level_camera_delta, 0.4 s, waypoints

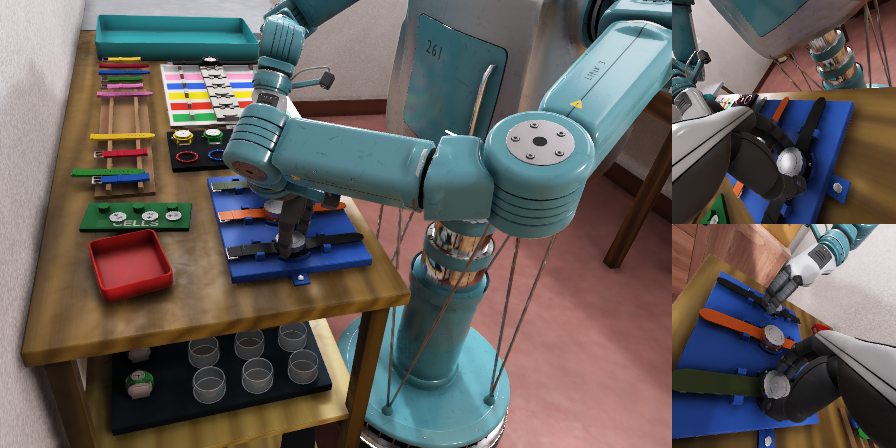R -71 459 785, 0 100 1, -22 1 -98, 39, tips 16 19 124, 24 73 125, 6 73 125. L -16 460 615, 0 100 0, -22 0 -98, 41, tips 15 -17 124, 24 -72 125, 7 -74 125. Base. Camera 1297, 6 57 82, 99 -11 0

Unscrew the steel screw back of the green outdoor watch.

R499500500500408499483t500519496i499491498m500491497 L500502500499408500481t502481497i499508498m500510497 B500500500
